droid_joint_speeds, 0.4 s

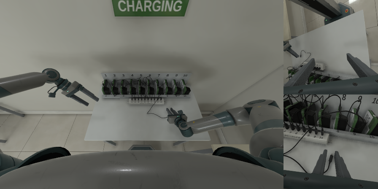R joints 51 49 -123 120 -29 -72 -61, 475 -239 50, 78 11 -61, 10 -99 -6, 26. L joints 76 73 -100 105 117 -62 15, 457 353 219, -15 -55 -82, 0 83 -55, 110. Torso joints 912. Base. Head 0 56. Camera 126 1 805, 56 0 -83, 0 -100 0

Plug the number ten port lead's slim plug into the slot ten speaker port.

[-0.10, 0.01, 0.09, -0.05, -0.06, 0.02, 0.25, 0.80, 0.00, 0.00, 0.00, 0.00, 0.00, 0.00, 0.00, 0.14, 0.000, 0.000, 0.000, 0.000, 0.00, 0.00]
